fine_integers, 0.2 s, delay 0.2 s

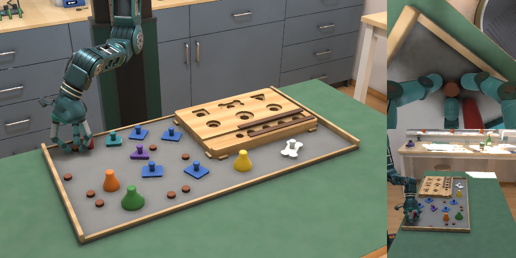R 365 -254 25, 0 0 -100, -27 96 0, 27, tips 0 -22 152, 19 11 153, -18 11 152. Base. Camera 1495 -284 699, -82 28 -50, 33 94 -2
36478,-25358,2483,4219,-31126,-65,2690,0,-2180,15229,1919,1108,15258,-1844,1065,15198,0,0,0

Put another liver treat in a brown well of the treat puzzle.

36536,-25320,2333,4217,-31150,-33,1833,0,-1680,15229,1510,903,15246,-1544,865,15198,4,0,3
